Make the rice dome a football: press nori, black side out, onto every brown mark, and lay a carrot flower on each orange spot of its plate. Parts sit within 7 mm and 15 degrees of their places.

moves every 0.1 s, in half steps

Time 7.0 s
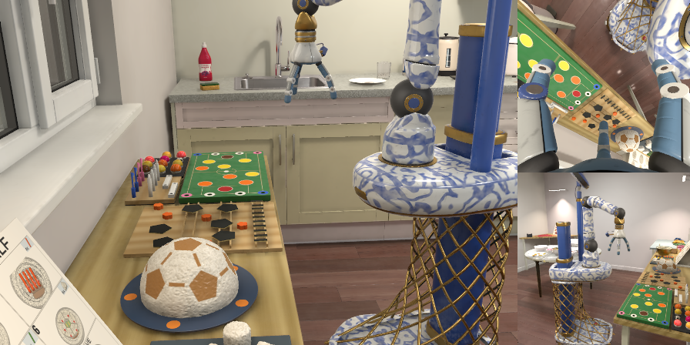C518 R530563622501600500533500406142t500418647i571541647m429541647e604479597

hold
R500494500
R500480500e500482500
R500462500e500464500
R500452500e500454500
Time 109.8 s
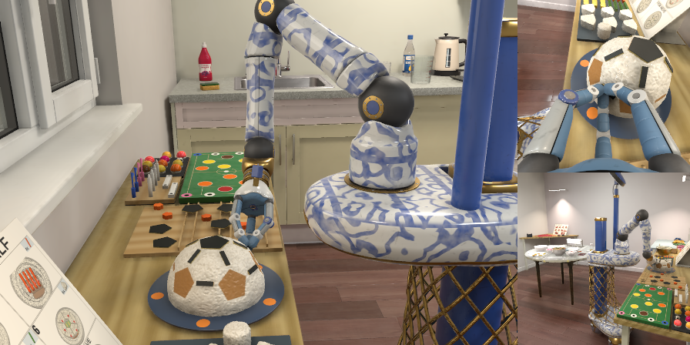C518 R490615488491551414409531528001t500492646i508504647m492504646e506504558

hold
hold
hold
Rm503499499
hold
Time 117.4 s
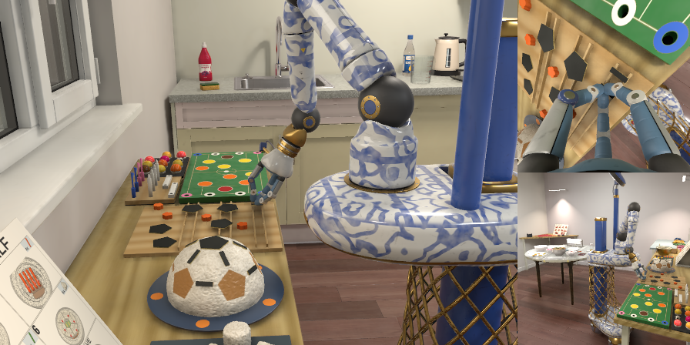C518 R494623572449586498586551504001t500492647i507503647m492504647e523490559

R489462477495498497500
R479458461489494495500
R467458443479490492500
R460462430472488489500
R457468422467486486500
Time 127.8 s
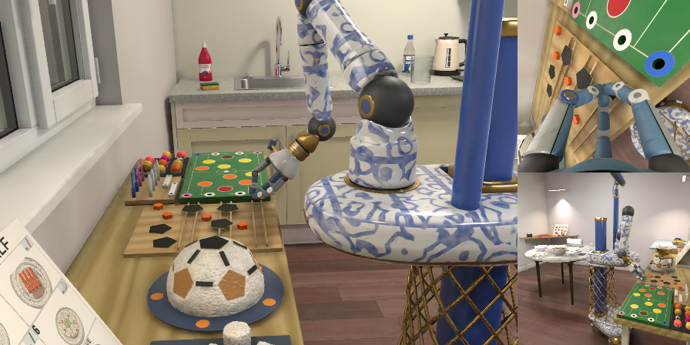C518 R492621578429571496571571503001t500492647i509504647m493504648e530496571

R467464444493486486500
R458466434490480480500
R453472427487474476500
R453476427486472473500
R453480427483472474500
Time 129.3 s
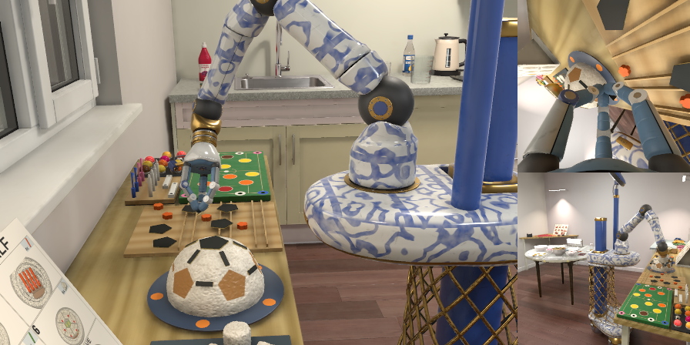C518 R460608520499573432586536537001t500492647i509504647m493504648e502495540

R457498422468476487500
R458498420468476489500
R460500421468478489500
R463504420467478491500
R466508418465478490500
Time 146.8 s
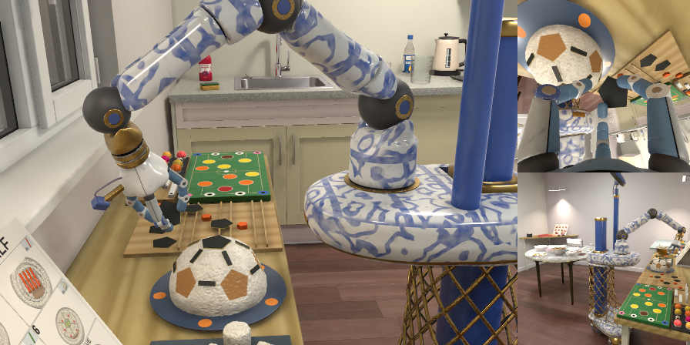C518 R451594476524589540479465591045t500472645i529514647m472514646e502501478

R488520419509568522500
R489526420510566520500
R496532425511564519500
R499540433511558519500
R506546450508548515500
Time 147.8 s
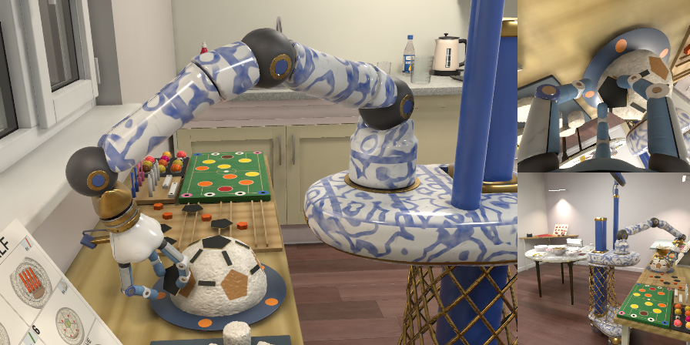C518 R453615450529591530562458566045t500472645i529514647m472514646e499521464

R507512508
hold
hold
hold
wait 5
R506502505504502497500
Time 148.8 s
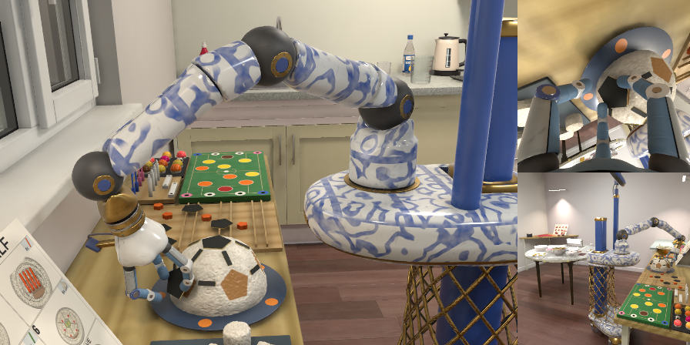C518 R454617451529591530562458567045t500472645i529514647m472514646e499520464

R514506509504502495500
R514506509
R510504507503500499500
R506504507
R505504504
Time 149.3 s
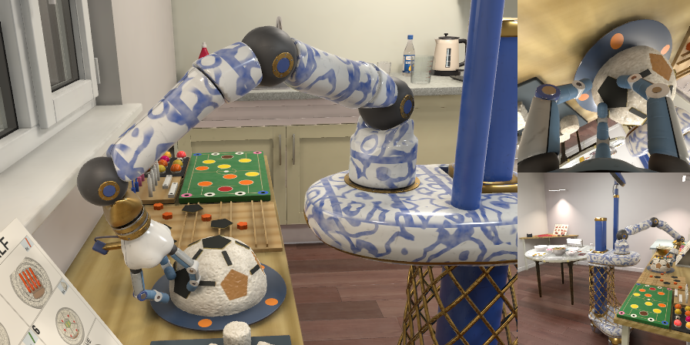C518 R457618453531589532561455565044t500472645i529513646m472513646e500520463

R503502504
hold
R502502501
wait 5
R501502503
hold
Ri493499498
hold
hold
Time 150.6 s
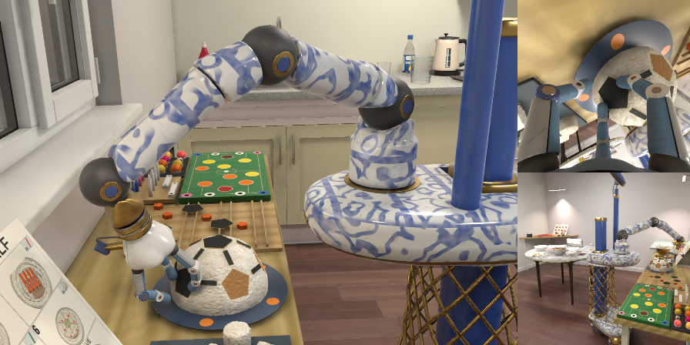C518 R457618454531589532561455565044t500472645i528513646m472513646e500520463

hold
hold
hold
R502502501
hold
hold
hold
hold
hold
hold
hold
R500500500
R498500499
hold
R498500499
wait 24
Rt500499500i494499498m505499498
Rt500494501i499502500m500502500
Rt500489501i505506500m495505500
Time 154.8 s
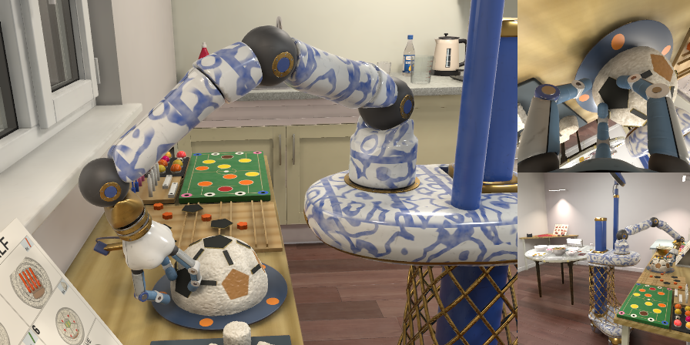C518 R457618454531589532561455565046t500471645i528514646m472514646e500520463

Rt500489502i507507501m493506501
Rt500493501i508507501m492506501
Ri506505500m494505500
Ri505504500m496503500
Ri502502500m499500500
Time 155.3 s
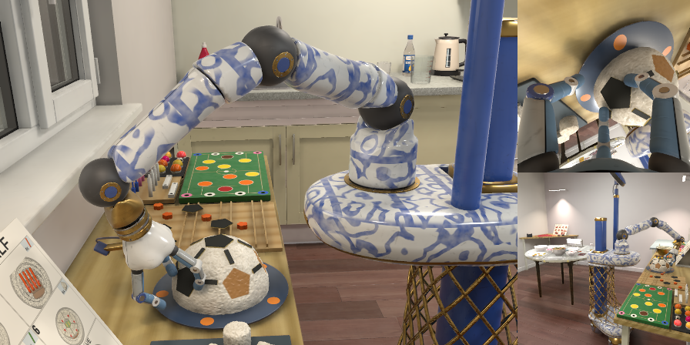C518 R457619454531589532561455565067t500460647i537521647m464521646e500520463

R497494496i499499500m501499500
R491484491
R484468488498494499500
R477452489495484496500
R475440497492468494500
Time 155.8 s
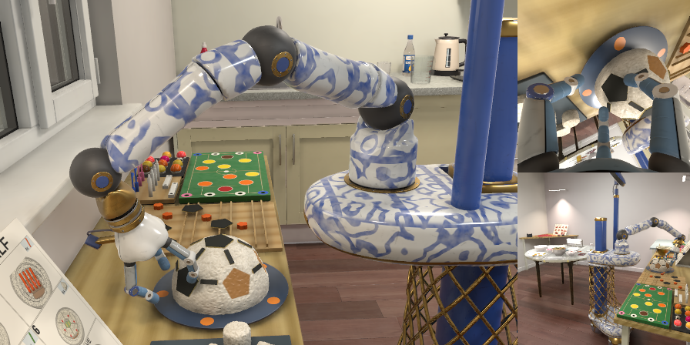C518 R454612451531589533557455569066t500460647i536521647m464520646e500520464

R479438512489454490500
R487444527486442487500
R496452542487434485500
R501460554488430483500
R507466561489428481500
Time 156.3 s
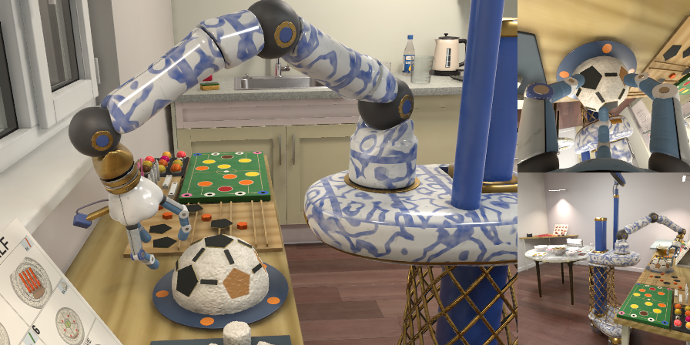C518 R451599459523590537510460591066t500460647i536521647m464520646e502508470

R508474563490428480500
R510478562492428480500
R512482563494428480500e514452544
R513484566495430478500e514456544
R515488567495430478500e516460541
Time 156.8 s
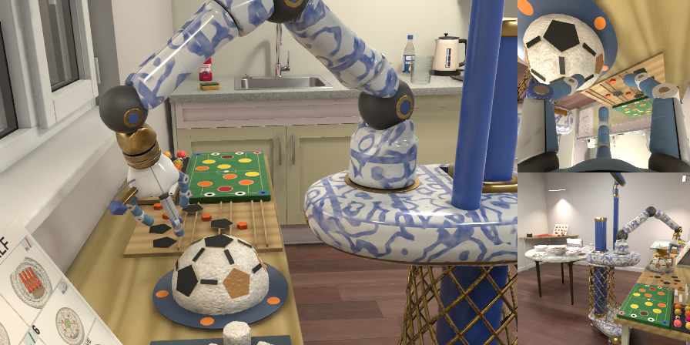C518 R453594476515590542446472579066t500460647i536521647m464520646e506494480

R516490565498430477500e519462540
R516492565498428477500
R515494567500430476500
R517496566501430474500
R517498566504430473500
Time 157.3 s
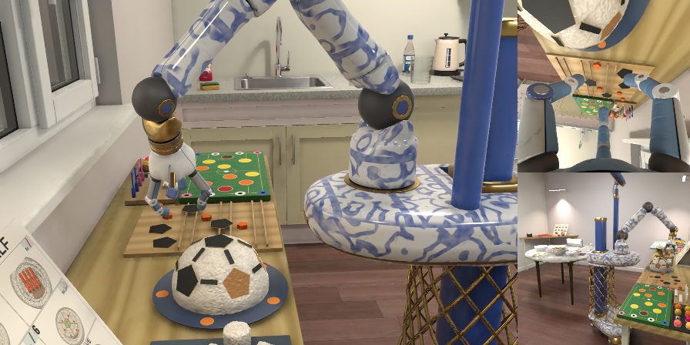C518 R457592494505588547405490530066t500460647i536521647m464520646e511485491

R517500566504432473500
R517502566507432472500
R517504566507432472500
R517506566507432470500
R517508566510432469500
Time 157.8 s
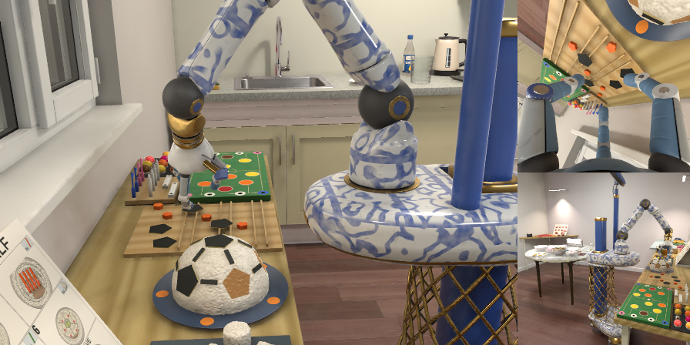C518 R461593509497586551404512475066t500460647i536521647m464520646e516480499

R517512563512434470500
R517514561512434470500
R518516564513434468500
R518522564515436467500
R517526561516436466500
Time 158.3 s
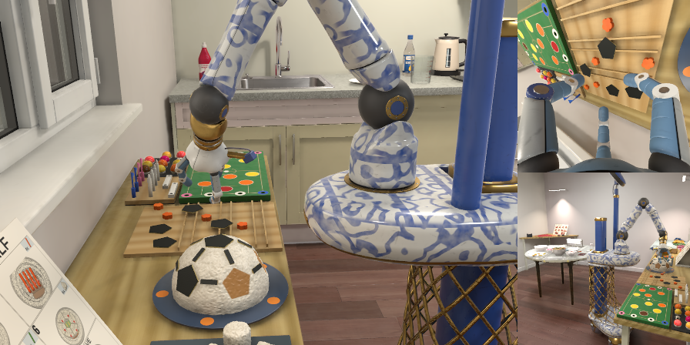C518 R466597528488582556447543427066t500460647i536521647m464520646e517478504

R517532557518436467500
R516536554518436467500
R514544549520440467500
R513554544520442467500
R511560536518452471500
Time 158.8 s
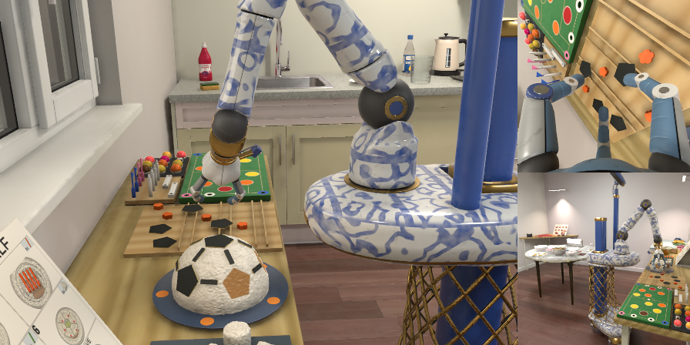C518 R470607541480577560508563422066t500460647i536521647m465520646e510483505

R508562526514466480500
R506556516507480490500
R503544508502492496500
R501526503
R500510500500500500500
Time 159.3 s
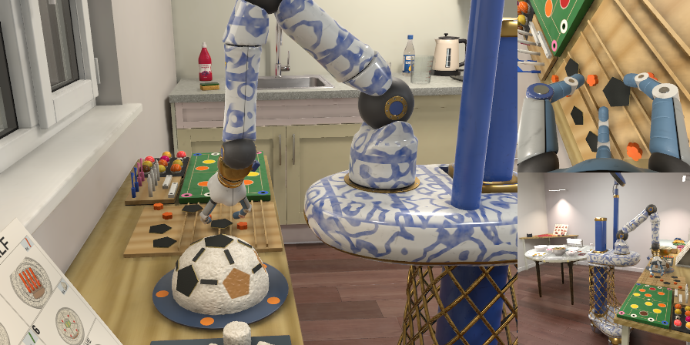C518 R471620545477576561527565429066t500460647i536521647m465520646e500492504

hold
hold
hold
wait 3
R498510499t500506500i495497500m505498500
R499520497t500511500i490494500m510495500
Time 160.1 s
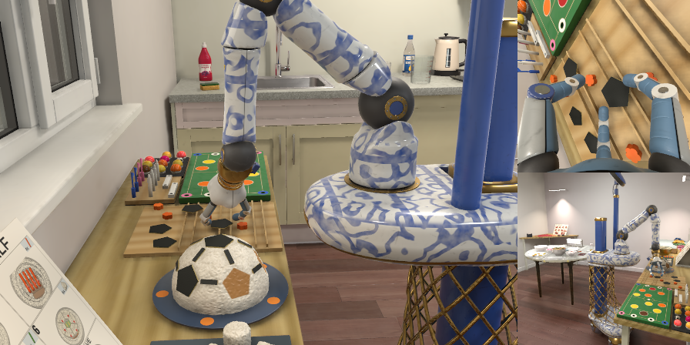C518 R471622545477576561527565429060t500463647i533519647m467519646e499493504

R498518499t500511500i489494500m510494500
R500506500t500503499i496498499m503498499
Rt500504498i493497498m507497498
hold
Rt500504499i493498498
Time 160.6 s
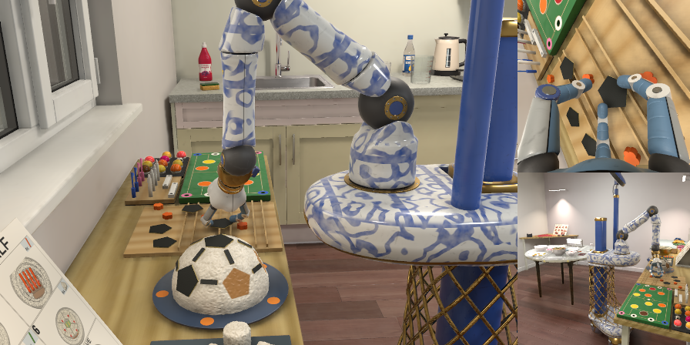C518 R471623545477576561527565429045t500473645i529514647m471514646e497495503

Rt500502500
hold
hold
hold
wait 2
R500486500
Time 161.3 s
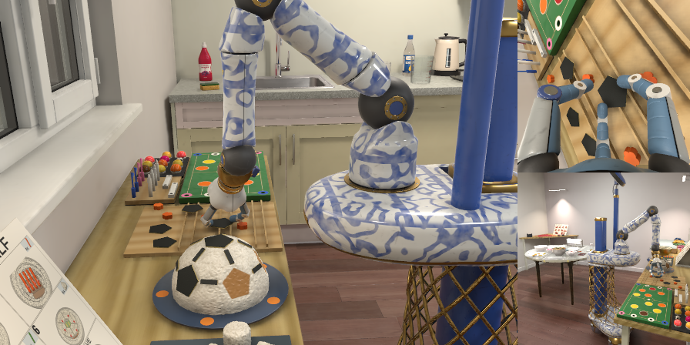C518 R471623545477576561527565429044t500474645i529514646m471514646e497495503

R499472497
R502454492497506505500
R504442482495512511500
R510430465489526519500
R513426449484540530500
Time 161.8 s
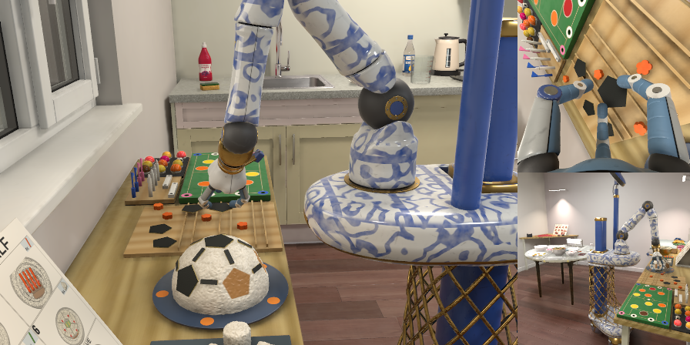C518 R472609540477577560511563423044t500474645i529514646m471514646e508484504

R516434434480550537500
R517446426478554538500
R517458417478556538500
R519464414477558540500
R520470410478560538500
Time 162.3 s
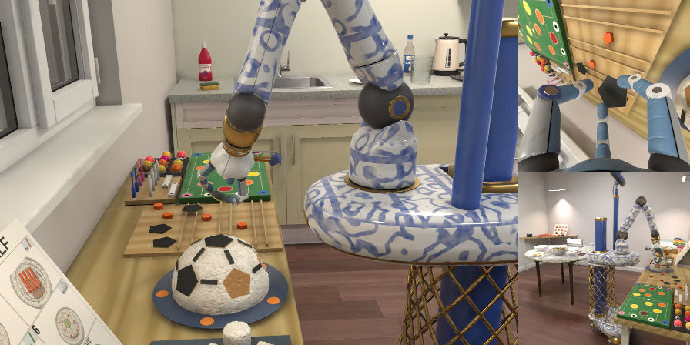C518 R476596519477580556452541422044t500474645i529514646m471514646e524475501

R521476408476560537500
R522484406476560537500
R522486406477560535500
R520490406477560534500
R520494407477560534500
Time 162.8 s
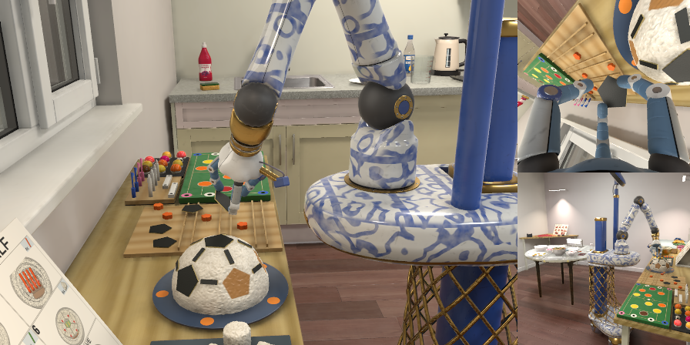C518 R482592495479584551411505455044t500474645i529514646m471514646e530473495

R520498406477560534500
R520500406477560534500
R520502407478562532500
R520506407476562531500
R520510407476562531500
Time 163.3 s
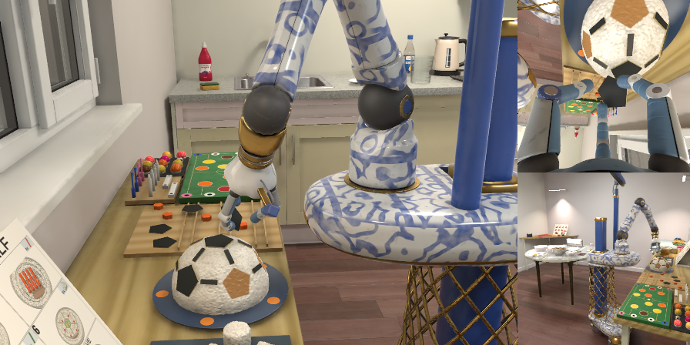C518 R487593471480587545404473510044t500474645i529514646m471514646e531476485

R519514409479562530500
R516520410479564530500
R513526411478562527500e491528454
R511534421479558525500
R506542436483552523500
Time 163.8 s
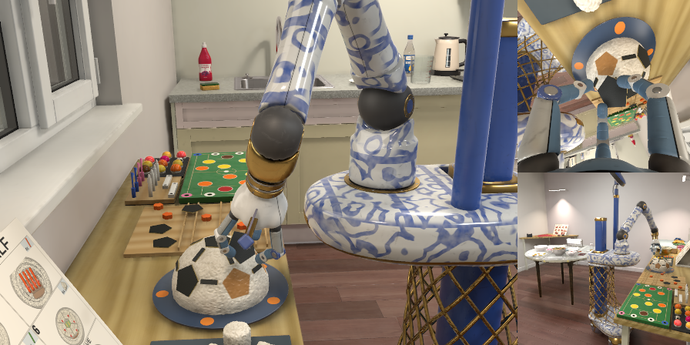C518 R491600449481589541434458562044t500474645i529514646m471514646e529483473

R501548456484542519500
R494554475489534515500
R488556497491524509500
R483554512493514506500
R486542520496506503500
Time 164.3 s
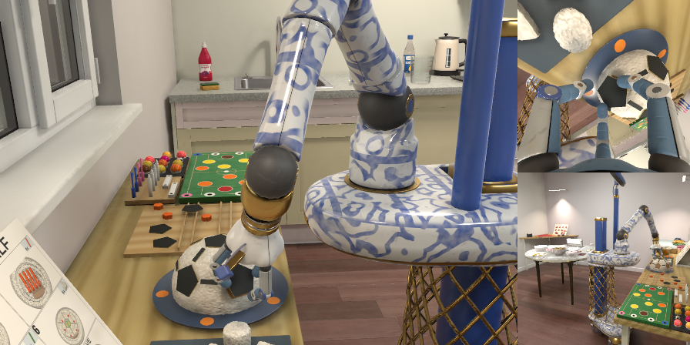C518 R488614446482591538455458579044t500474645i529514646m471514646e526491463

R490526517
R496512509499500502500
R498504504
hold
hold
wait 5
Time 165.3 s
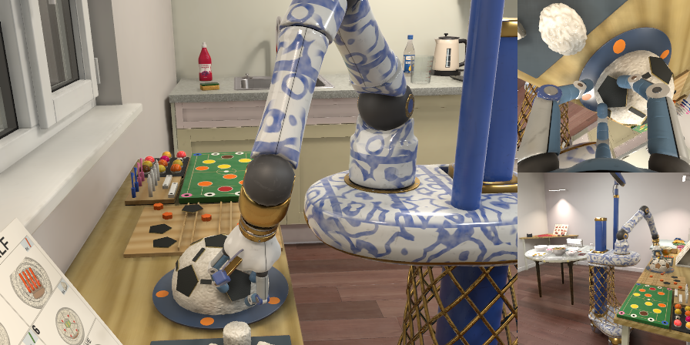C518 R487616447481591538456458579044t500474645i529514646m471514646e525493462

R501502507
R502504514502502501500
R499504515
R498504510
R497504507
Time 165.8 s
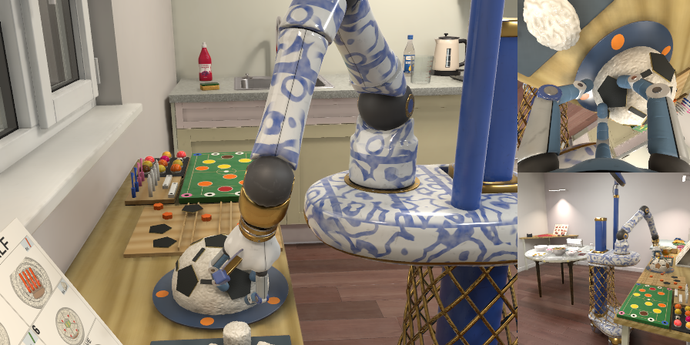C518 R487617450481590539456457579044t500474645i529514646m471514646e525493462

R497504507
hold
R498502504
hold
Ri493499498
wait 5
R499502502
hold
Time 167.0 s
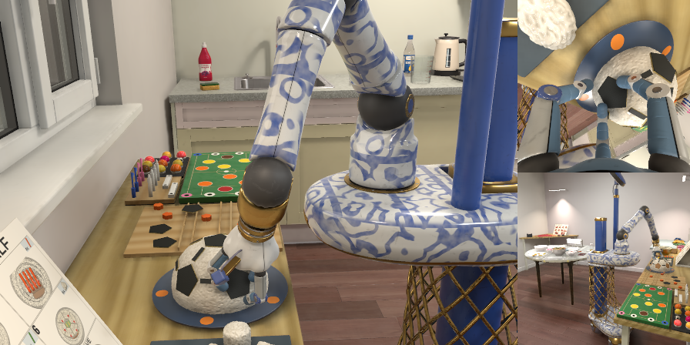C518 R487618451481590539456457579044t500474645i528514646m471514646e525493462

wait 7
R499502502
hold
hold
hold
hold
hold
R501498498
hold
R502498496
hold
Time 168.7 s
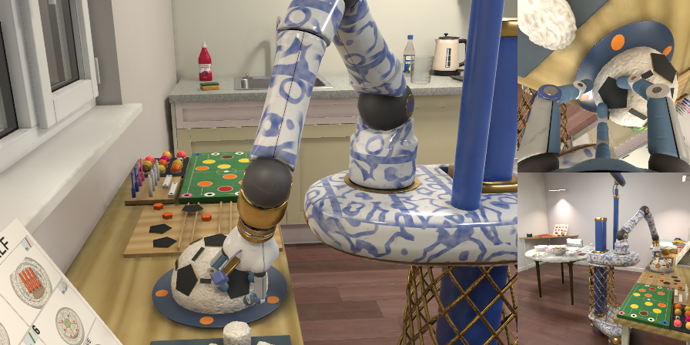C518 R487618451481590539456457579043t500474645i528514646m471514646e525493462

hold
R500498500
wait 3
Rt500498500i495500499m506500499
Rt500493501i500503500m501503500
Rt500488501i505506500m495506500
Rt500488501i507507500m493507500
Ri507506501m493506501
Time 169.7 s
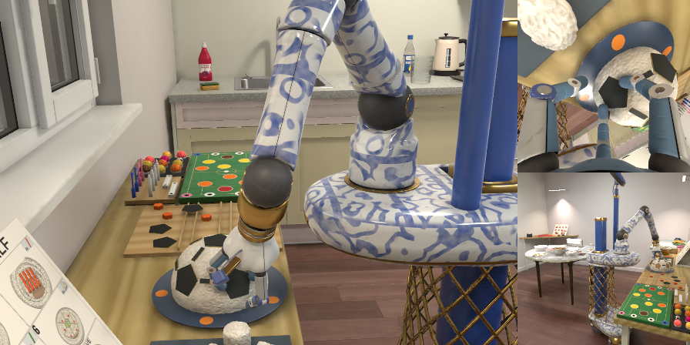C518 R487618450481590539456457579057t500463646i532518646m468517646e525493462

Ri506504501m494505501
Ri503502500
Ri501500500m496504500
R502494496i499500500m500501500
R506486492
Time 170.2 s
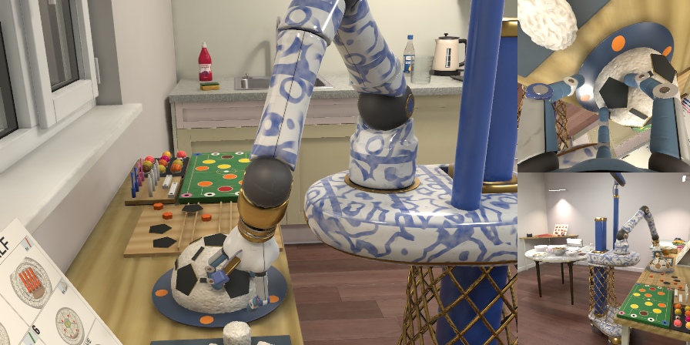C518 R487618450481590539456457579067t500460646i536521647m463522647e525493462

R510470487501498498500m501499500
R511456485502494496500m501498500
R508446493503490495500
R502444510505486494500m501499500
R495446533508476488500
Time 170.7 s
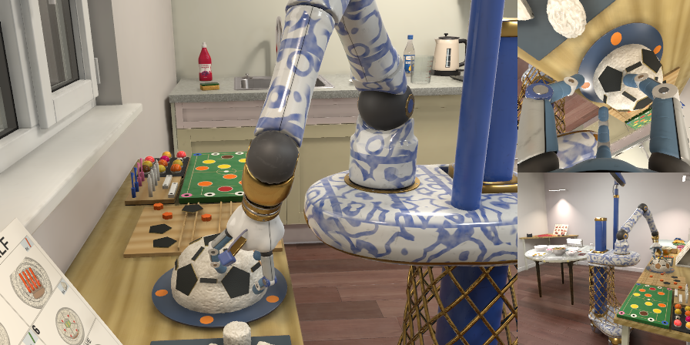C518 R489606449481590539450457575066t500460646i535521647m464520647e528487467

R489450557512464484500
R479456576515454478500
R473462589519448474500
R469468598520444472500
R467476602519444469500
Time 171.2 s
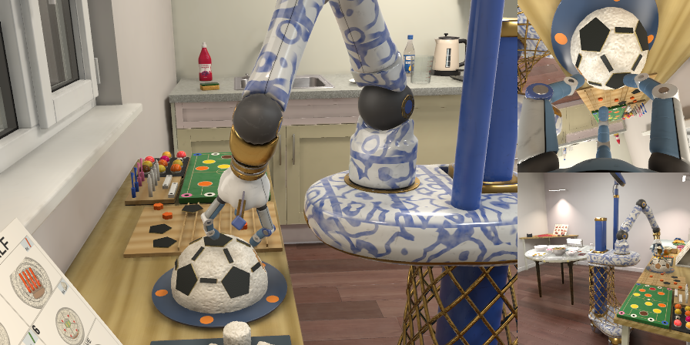C518 R484596468482588543417463542065t500460646i535521647m464520647e529478482

R466482604519444469500
R467486602519444469500
R467488602519442469500
R466490604520444467500
R465494603520444467500
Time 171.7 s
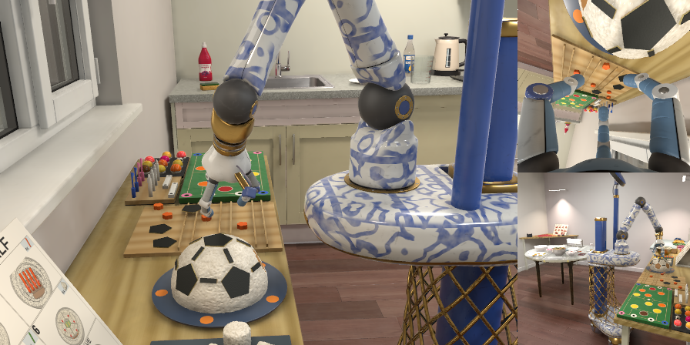C518 R475592495484586549401487490065t500460646i535521647m464520647e527475494

R465498603518444467500
R465500603518444467500e479502539
R465502603519446465500
R465506603519446465500
R465508603517446464500
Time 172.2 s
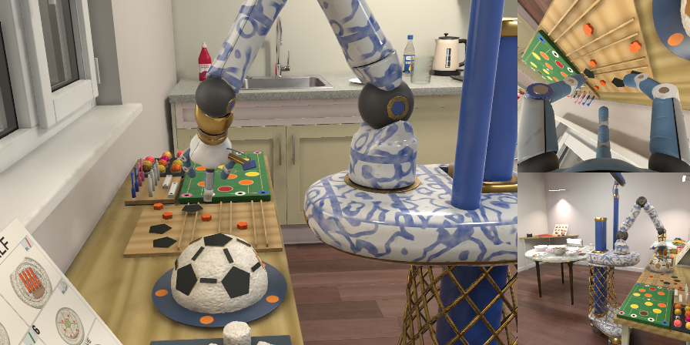C518 R467592520485583554416519449065t500460646i535521647m464520647e522475503

R465512601517446464500
R465516601518448462500
R465522601518448462500
R464526598518448462500
R465534596516448461500
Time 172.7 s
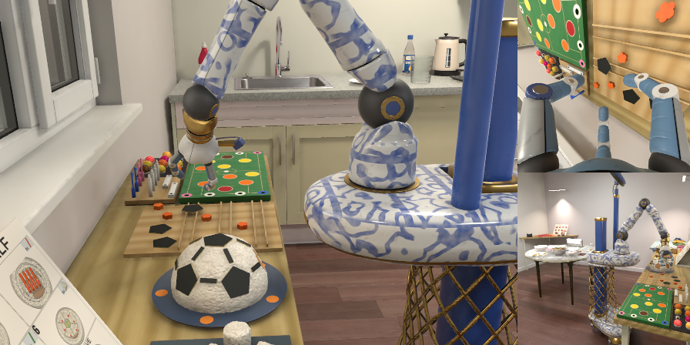C518 R457597549487579560465553423065t500460646i535521647m464520647e512481512

R467544593517448459500
R471554584515454463500
R476564570512462470500
R480566551509472480500
R487564532506482487500
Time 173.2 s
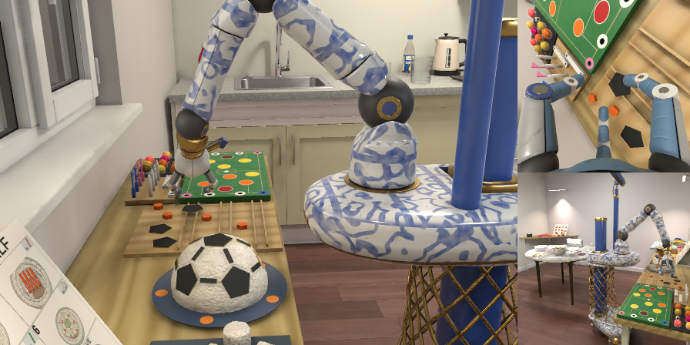C518 R451611569488576564512565425065t500460646i535521647m464520647e499493520

R491554514
R496540505
R497524501
R500510500500498500500
hold
